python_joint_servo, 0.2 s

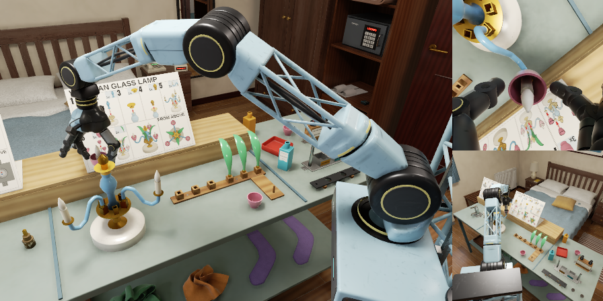R joints 0 53 -13 61 13 68 -12, 916 -94 1060, 0 3 -100, 100 -3 0, 67, tips 0 -46 176, 30 112 167, 0 44 178, -30 110 168. Torso joints 566. Base. Camera 283 652 1651, 22 -81 -54, -96 -27 1
arm.servo_j([0.005, 0.919, -0.231, 1.067, 0.232, 1.180, -0.209])
arm.gripper.move(0.067)
arm.move_thumb(0.000, -0.046, 0.176)
arm.move_index(0.030, 0.112, 0.167)
arm.move_middle(0.000, 0.044, 0.178)
arm.move_ring(-0.030, 0.110, 0.168)
torso.move(0.566)
base.move(0.000, 0.000, 0.000)

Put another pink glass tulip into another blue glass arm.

arm.servo_j([0.005, 0.911, -0.232, 1.061, 0.230, 1.194, -0.207])
arm.gripper.move(0.070)
arm.move_thumb(0.000, -0.048, 0.176)
arm.move_index(0.030, 0.121, 0.160)
arm.move_middle(0.000, 0.046, 0.178)
arm.move_ring(-0.030, 0.123, 0.158)
